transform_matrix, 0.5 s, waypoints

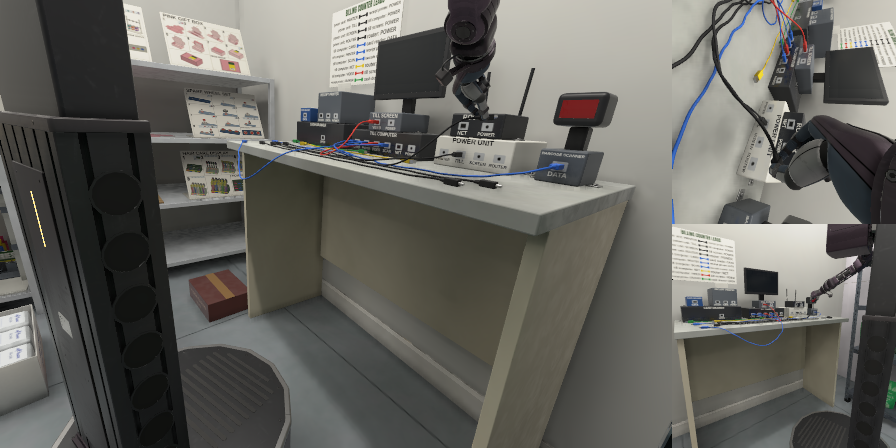R 412 -471 973, 48 -50 -72, 75 66 4, 1, tips 15 30 104, 13 49 104, 6 38 53, -8 36 47, -18 35 42. Base. Camera -286 -587 939, 80 51 -31, 55 -83 6
matrix: -0.462 0.746 0.480 0.412 0.555 0.665 -0.500 -0.471 -0.692 0.035 -0.721 0.973; gripper: 0.001; thumb: 0.015 0.030 0.104; index: 0.013 0.049 0.104; middle: 0.006 0.038 0.053; ring: -0.008 0.036 0.047; little: -0.018 0.035 0.042
base: 0.000 0.000 0.000

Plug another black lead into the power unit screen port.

matrix: -0.589 0.599 0.543 0.450 0.451 0.800 -0.395 -0.462 -0.671 0.012 -0.741 0.964; gripper: 0.000; thumb: 0.017 0.045 0.098; index: 0.015 0.035 0.098; ring: -0.009 0.036 0.047
